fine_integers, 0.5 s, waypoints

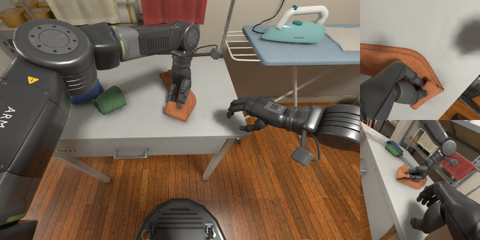R 409 -185 878, 28 27 -92, 65 65 39, 40, tips 15 19 125, 21 74 125, 4 75 125, -13 75 122, -27 77 109. L 499 0 853, -74 25 -62, -58 20 79, 1, tips 17 -37 126, 20 -53 126, 8 -52 126, -13 -47 122, -28 -49 109. Base. Head 0 46. Camera 154 -2 1252, 57 0 -82, 0 -100 0
40916,-18467,87827,11187,27150,5496,4042,1478,1906,12453,2117,7437,12539,387,7458,12505,-1260,7473,12168,-2740,7687,10947,49914,-13,85261,14179,-19896,-9649,61,1685,-3678,12556,1998,-5324,12589,833,-5154,12637,-1269,-4720,12209,-2766,-4860,10932,0,0,0,-14,7974

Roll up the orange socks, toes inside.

40901,-18447,87830,11184,27148,5493,4042,1456,1950,12396,2111,7466,12504,389,7472,12507,-1225,7525,12137,-2702,7724,10941,49627,131,85246,15311,-21512,-7620,0,2025,-7606,10555,1929,-3352,11673,494,-3904,11988,-1267,-4708,12206,-2750,-4938,10931,-2,1,0,-14,7971
